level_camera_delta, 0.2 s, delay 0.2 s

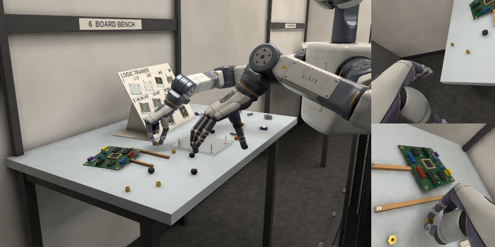R -106 398 1192, 0 100 0, -97 0 -23, 1, tips 15 34 124, 16 56 126, 6 44 65, -9 41 58, -21 41 53. L 81 272 783, 0 100 0, 100 0 4, 96, tips 15 12 123, 21 -106 124, 4 -106 125, -13 -107 122, -28 -104 102. Base. Camera 433, 0 27 96, 100 0 0

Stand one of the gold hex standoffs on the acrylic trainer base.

R550457527500485500499t501511497i502488496m500501497r499503498l500500499 L500500500 B500500500
